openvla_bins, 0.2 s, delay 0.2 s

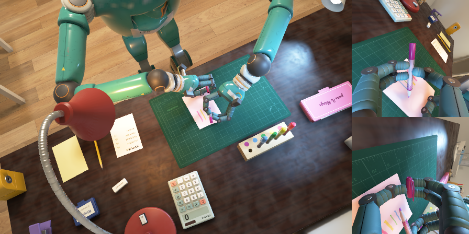R 130 -108 930, 80 5 59, 56 -42 -72, 6, tips 0 -13 128, 12 10 130, -12 10 130. L 119 -3 864, -60 68 41, -80 -54 -27, 4, tips 0 11 129, 12 -9 130, -12 -9 130. Base. Camera 1619, -11 -35 -93

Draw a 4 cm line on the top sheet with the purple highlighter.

128 128 128 128 128 128 0 128 128 128 128 128 128 128 128 128 128 128 129 127 126 129 0 128 128 128 128 128 128 128 128 128 128 128 128
